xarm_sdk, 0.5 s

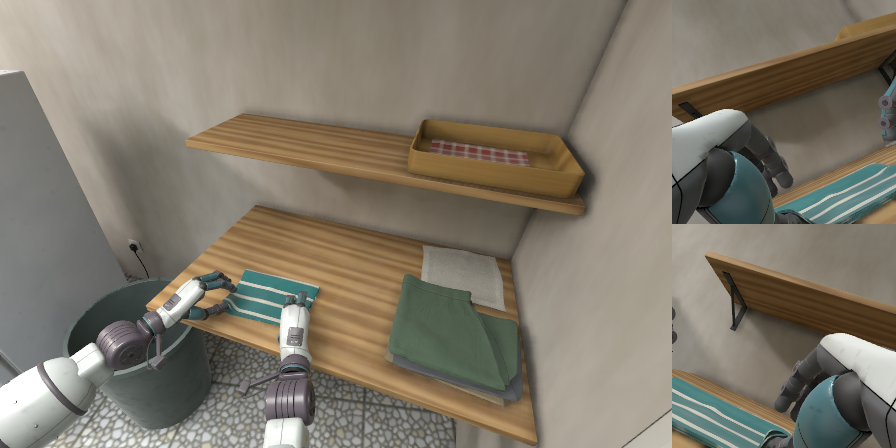R 738 -120 826, 73 33 -59, 60 8 79, 30, tips 21 33 154, 30 83 155, 5 83 155. L 724 80 827, 73 -36 -58, -59 9 -80, 30, tips 21 -33 153, 30 -83 154, 6 -83 154. Base. Camera 246 -394 1504, 78 26 -57, 33 -94 2
right.set_servo_cartesian([738.2, -120.2, 826.4, 126.8, -8.2, 108.4])
right.set_gripper_position(212)
right.move_thumb(21.0, 32.8, 153.5)
right.move_index(30.0, 82.9, 154.7)
right.move_middle(5.5, 83.1, 154.7)
left.set_servo_cartesian([723.9, 79.6, 827.4, -126.0, -8.2, -110.2])
left.set_gripper_position(213)
left.move_thumb(20.8, -32.9, 153.3)
left.move_index(29.8, -83.3, 154.4)
left.move_middle(5.6, -83.0, 154.3)
base.move(0.0, 0.0, 0.0)

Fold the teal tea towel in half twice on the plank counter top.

right.set_servo_cartesian([708.2, -120.5, 838.3, 132.9, -10.0, 107.4])
right.set_gripper_position(244)
right.move_thumb(20.9, 30.4, 153.5)
right.move_index(30.1, 85.3, 154.7)
right.move_middle(5.5, 85.6, 154.7)
left.set_servo_cartesian([696.9, 79.1, 838.0, -132.3, -10.4, -109.1])
left.set_gripper_position(244)
left.move_thumb(21.0, -30.6, 153.3)
left.move_index(29.8, -84.8, 154.4)
left.move_middle(5.6, -84.4, 154.3)
base.move(-0.1, 0.0, 0.0)
